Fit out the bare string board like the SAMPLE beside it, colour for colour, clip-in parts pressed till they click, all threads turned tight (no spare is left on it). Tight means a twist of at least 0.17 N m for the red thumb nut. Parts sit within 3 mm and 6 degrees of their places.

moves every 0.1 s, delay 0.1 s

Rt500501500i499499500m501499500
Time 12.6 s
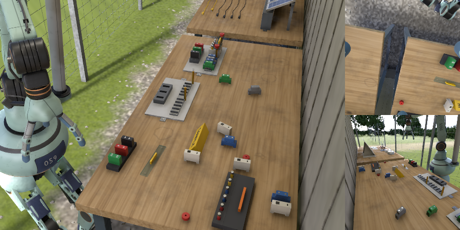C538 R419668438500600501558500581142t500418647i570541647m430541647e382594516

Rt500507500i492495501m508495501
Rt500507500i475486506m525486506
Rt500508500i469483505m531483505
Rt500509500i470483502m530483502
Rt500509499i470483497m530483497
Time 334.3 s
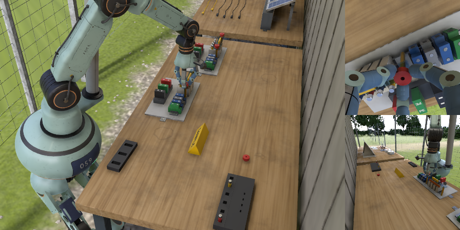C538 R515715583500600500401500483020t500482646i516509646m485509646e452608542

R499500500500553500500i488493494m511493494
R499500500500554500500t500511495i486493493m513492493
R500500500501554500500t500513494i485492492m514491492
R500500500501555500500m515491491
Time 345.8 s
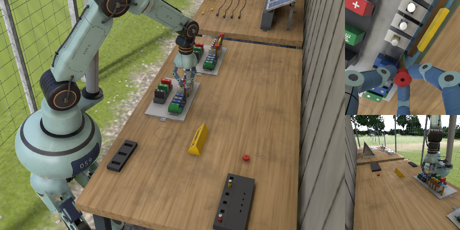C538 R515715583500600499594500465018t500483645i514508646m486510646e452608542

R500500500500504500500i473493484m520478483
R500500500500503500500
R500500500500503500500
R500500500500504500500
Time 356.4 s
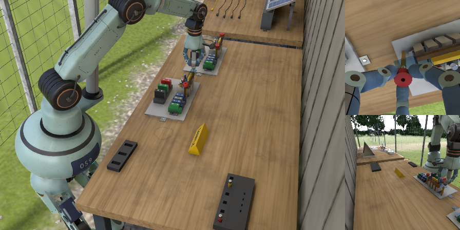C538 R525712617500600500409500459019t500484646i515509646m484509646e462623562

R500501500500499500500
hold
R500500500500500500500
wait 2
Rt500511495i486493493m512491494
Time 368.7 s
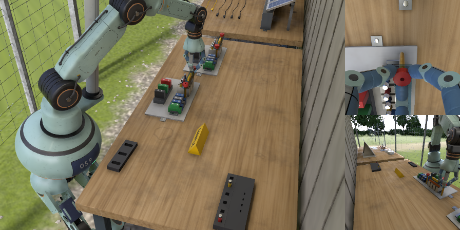C538 R525715616500600500551500414019t500483646i514509646m484508646e463623563

R500500500500555500500
R500500500500554500500
R500500500501554500500
R500500500501550500500
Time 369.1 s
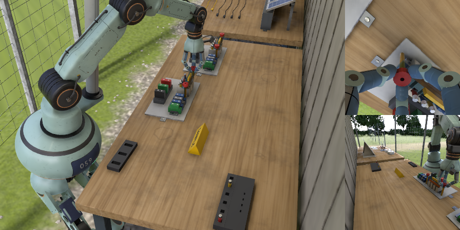C538 R525715616500600500471500404019t500482646i514509646m484508646e463623563

R500500500500532500500
hold
Rt500511495i487491492m513493493
Rt500509496i489493494m511494495
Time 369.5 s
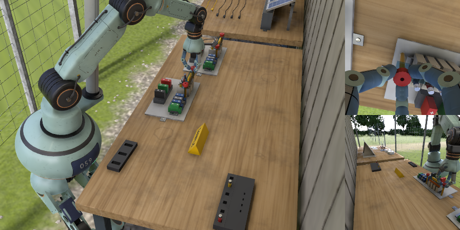C538 R525715616500600500446500416019t500482646i515509646m484508646e462623563

Rt500507497i492494496m508496496
R500500500500497500500t500502499i497498499m503498499
R500500500500494500500t500499500i501500500m499500500
R500500500500488500500t500497500i502501500m498501500
R500500500500481500500t500496500i504502500m497502500
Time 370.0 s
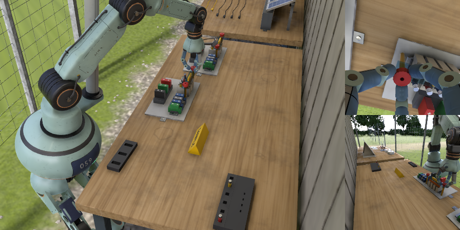C538 R525715616500600500458500409024t500480646i516510647m482509646e462623563

R500500500500466500500
R500500500500452500500
R500500500499445500500i502501500m499501500
R500500500499444500500t500499500m499501500
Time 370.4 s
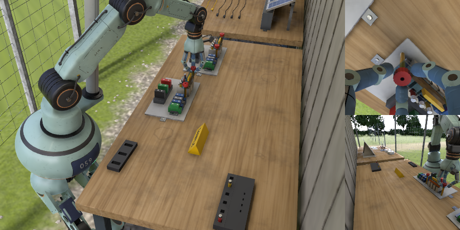C538 R525715616500600500517500401029t500477647i519512647m480510647e463623563

R500500500500443500500
R500500500500444500500m500501500
R500500500500444500500
R500500500500443500500
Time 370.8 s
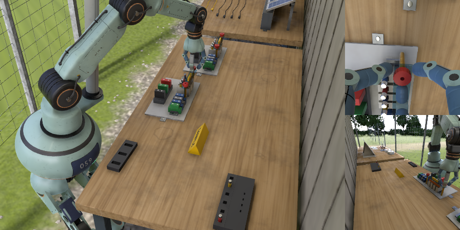C538 R525715616500600500590500457031t500477647i520512647m480511647e463623563

R500500500500444499500
R500500500499443499500
R500500500499443500500
R500500500499444500500
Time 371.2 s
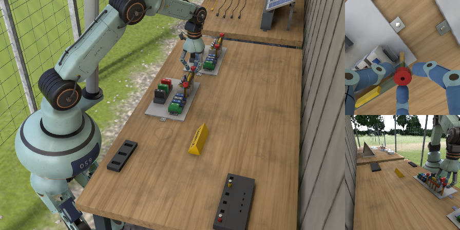C538 R525715616500600500595500531031t500477647i520512647m480511647e463623563

R500500500500444500500
R500499500500443500500
R500500500500444500500
R500500500499444500500
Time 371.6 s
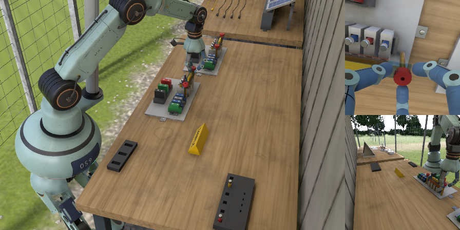C538 R525715616500600501540500592031t500477647i520512647m480511647e463623562

R500500500499444499500
R500500500500443499500
R500500500500444500500
R500500500499444500500
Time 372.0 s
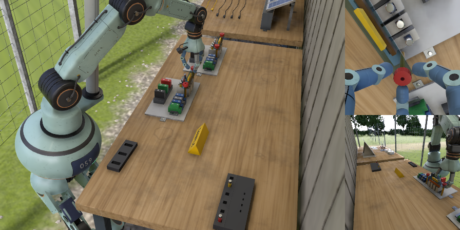C538 R525715616500600500458500591031t500477647i520512647m480511647e463623562

R500500500499443500500
R500499500500443500500
R500500500500443500500
R500500500500444499500
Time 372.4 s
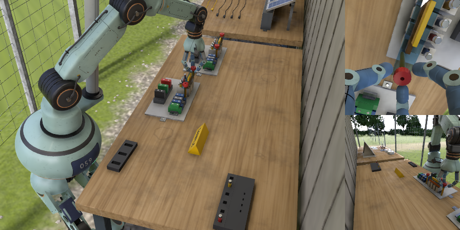C538 R525715616499600500404499527031t500477647i520512647m480511647e463624563

R500500500500444499500
R500499500500447500500
R500500500500467500500
hold
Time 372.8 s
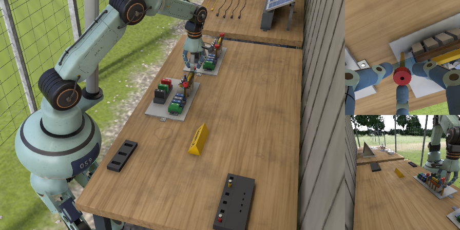C538 R525715616500600500409500458031t500477647i520512647m480511647e463623563

hold
hold
Rt500505500i495497500m504498500
hold
Rt500505500i495497500m504498500
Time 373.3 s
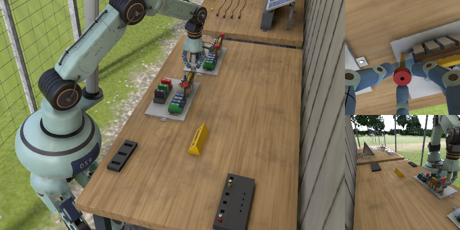C538 R525715616500600500409500458024t500480647i517510647m482510647e463623562

Rt500505500i495496500m504497500
Rt500501500i498499499m501500500
Rt500505498i492495496m507496497
Rt500510495i487492492m513493493
Rt500514493i483490489m517490490
Ri483490490m516491491
Rt500512494m515491491
hold
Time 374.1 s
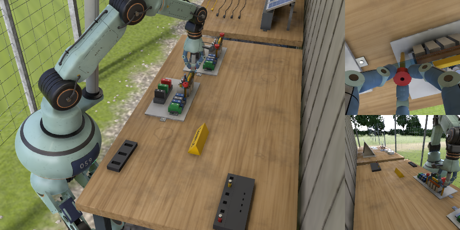C538 R525715616500600500409500458019t500483646i515509646m485509646e463623562

hold
R500499500500522500500
R500499500500545500500
R500499500500553500500
R500499500500554500500
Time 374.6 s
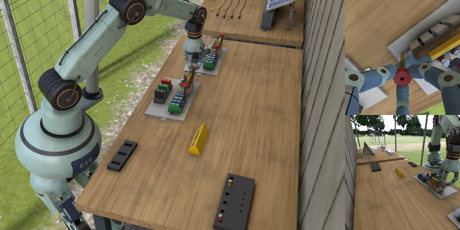C538 R525715616500600500400500509019t500483646i515509646m485509646e462623563

R500500500500555500500
R500500500501554501500
R500499500501555501500
R500499500500555500500
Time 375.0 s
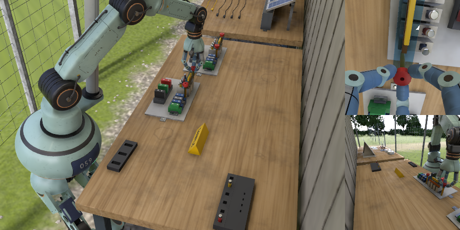C538 R525715616500600500439500579019t500483646i515509646m485509646e463623562

R500500500500554500500
R500500500501554500500
R500499500501555500500
R500500500500554501500
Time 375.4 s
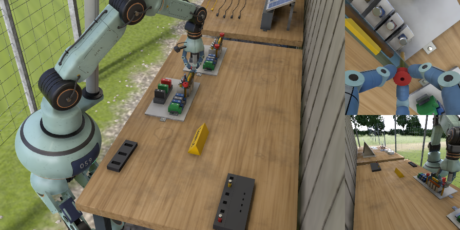C538 R525715617500600500526500596019t500482646i515508646m485509646e462623562

R500500500500554501500
R500499500500554500500i483492491m514490492
R500500500501554500500
R500500500501555500500
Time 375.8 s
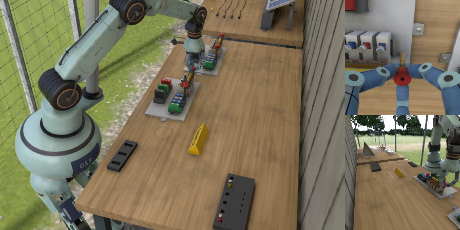C538 R525715617500600500583500556019t500483646i514509646m485508646e463624563

R500499500500554500500
R500500500500554500500
R500500499501555500500
R500500499501554500500
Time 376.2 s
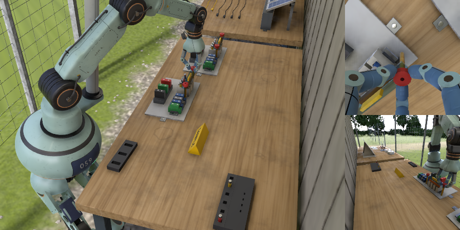C538 R525715617500600500594500467019t500483646i514509646m485508646e463623563

R500500500500554500500
R500500500500554500500
R500500500501554500500
R500500500501555500500i485490491m515491491
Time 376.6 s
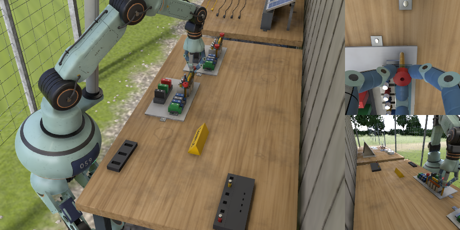C538 R525715617500600500551500414019t500483646i514509646m484508646e463624563

R500500500501555500500
R500500500500554500500
R500500500500554501500
R500500500500551500500
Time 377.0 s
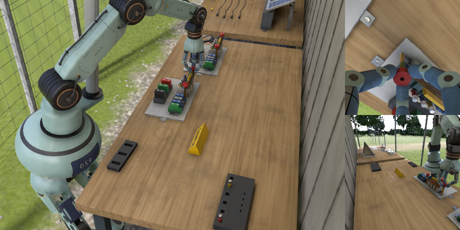C538 R525715616500600500471500404019t500483646i515509646m485509646e463624563

R500500500500532500500
hold
R500500500500502500500t500511495i486493493m512492493
Rt500509496i489494494m510494495
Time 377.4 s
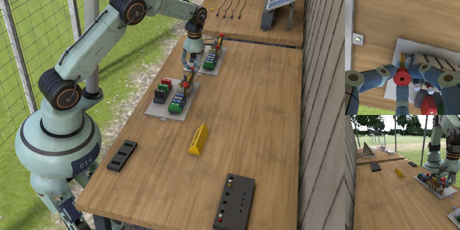C538 R525715616500600500445500416019t500482646i515509646m485509646e463624563

hold
R500500500500499500500t500507497i491495496m508495496
R500500500500497500500t500502499i497498499m503498499
R500500500500494500500t500499500i501500500m499500500
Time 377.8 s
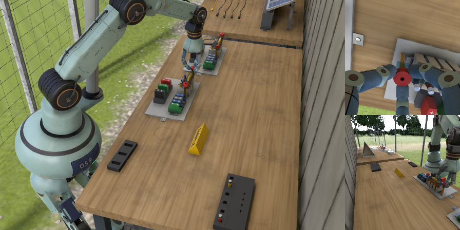C538 R525715616500600500447500415020t500482646i515509647m484509646e463624563

R500500500500488500500t500497500i503501500m498501500
R500500500500481500500t500496500i504502500m497502500
R500500500500466500500
R500500500500452500500
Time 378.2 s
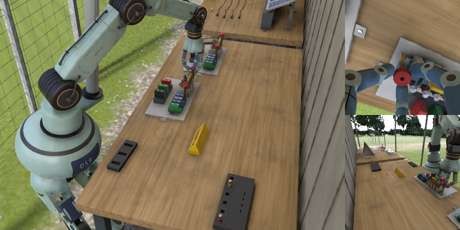C538 R525715616500600500477500403027t500478646i519511647m481510646e463624563

R500500500500445500500i502501500m499501500
R500500500500444500500t500499500
R500500500500444499500m499501500
R500500500500443499500
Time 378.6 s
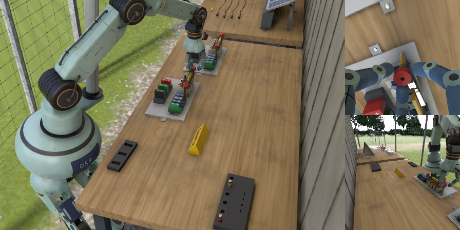C538 R525715616500600500556500417030t500477646i520512647m480511646e463623562

R500500500499443500500
R500500500499443500500
R500500500500444500500
R500500500500444500500
